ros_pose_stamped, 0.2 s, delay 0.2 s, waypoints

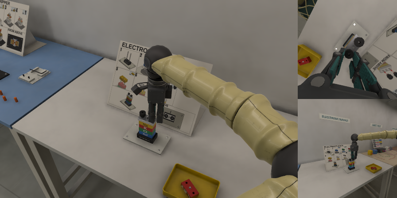R 745 -34 142, 0 0 -100, 90 43 0, 24. Base. Camera 200 -351 744, 65 41 -64, 54 -84 1
pose: {position: {x: 0.7452, y: -0.0342, z: 0.1421}, orientation: {x: -0.533, y: -0.846, z: 0.000, w: 0.002}}
gripper: {position: 0.0236}
base: {forward: 0.0000, left: 0.0000, turn_left: 0.000}

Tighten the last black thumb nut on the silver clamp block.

pose: {position: {x: 0.7336, y: -0.0341, z: 0.1418}, orientation: {x: -0.831, y: -0.556, z: -0.001, w: 0.001}}
gripper: {position: 0.0004}
base: {forward: 0.0006, left: 0.0000, turn_left: 0.000}
